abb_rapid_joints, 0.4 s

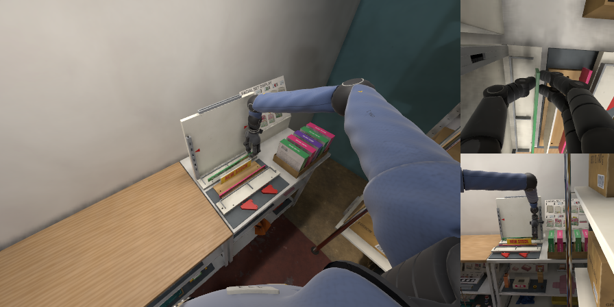R joints 84 33 -112 71 -66 5 -77, 884 -315 931, -3 1 -100, -90 -44 2, 1, tips 0 -12 176, 15 11 178, -15 11 178. Torso joints 932. Base. Camera 140 -23 1748, 68 -14 -72, -20 -98 0
MoveAbsJ [84.1,33.4,-111.6,70.7,-65.7,4.6,-77.0], vmax, fine, tool0;
g_MoveTo 0.9;
Set_thumb [0.0,-12.3,175.8];
Set_index [15.2,10.9,177.5];
Set_middle [-15.2,11.1,177.7];
Set_torso [931.8];
Set_base [0.0,0.0,0.0];

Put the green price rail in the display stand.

MoveAbsJ [83.7,33.5,-111.6,70.7,-65.1,4.2,-77.0], vmax, fine, tool0;
g_MoveTo 0.0;
Set_thumb [0.0,9.2,164.6];
Set_index [15.2,-5.8,170.2];
Set_middle [-15.2,-6.7,168.8];
